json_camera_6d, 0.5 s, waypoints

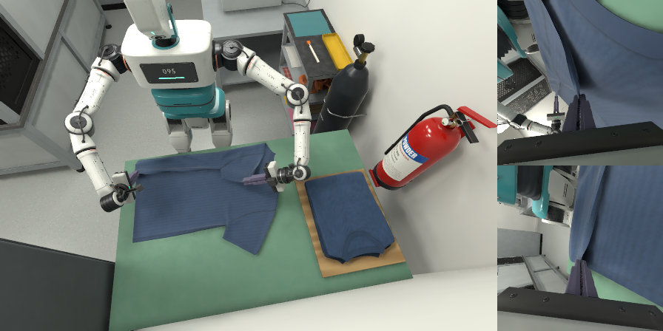R -528 41 1110, -11 -36 93, 11 92 37, 2. L -10 71 1071, -85 16 50, 40 82 41, 4. Base. Camera 1823, -2 -47 -88
{"right": {"position": [-0.528, 0.041, 1.110], "rotation": [0.987, -0.146, 0.061, 0.113, 0.921, 0.372], "gripper": 0.002}, "left": {"position": [-0.010, 0.071, 1.071], "rotation": [0.350, -0.544, 0.762, 0.396, 0.823, 0.406], "gripper": 0.004}, "base": [0.000, 0.000, 0.000]}

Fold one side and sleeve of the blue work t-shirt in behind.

{"right": {"position": [-0.523, 0.056, 1.106], "rotation": [0.987, -0.150, 0.055, 0.125, 0.941, 0.313], "gripper": 0.002}, "left": {"position": [-0.012, 0.082, 1.076], "rotation": [0.316, -0.630, 0.709, 0.420, 0.763, 0.491], "gripper": 0.005}, "base": [0.000, 0.000, 0.000]}
